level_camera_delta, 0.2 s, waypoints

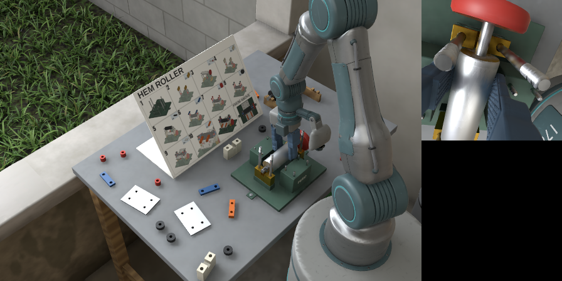R 211 1101 1013, 11 99 -12, 69 -17 -71, 44. Base. Camera 1189, -2 72 70, 100 3 0

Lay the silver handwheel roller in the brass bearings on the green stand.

R500498499500500500514 B500500500
